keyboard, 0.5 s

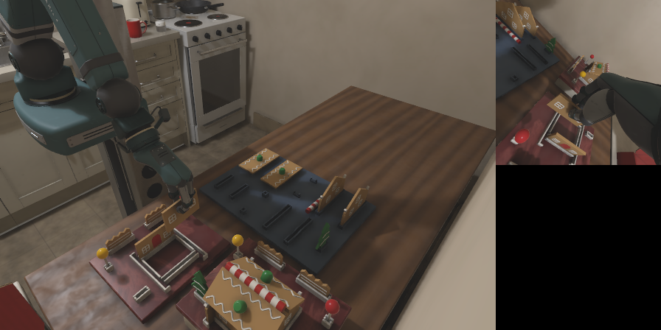R -137 459 468, 3 100 -4, 76 -5 -65, 1, tips 15 37 124, 25 52 125, 6 53 125. Base. Camera 1456, 0 61 79, 100 0 0

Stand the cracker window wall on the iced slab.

> x1 B 20 0 0.0
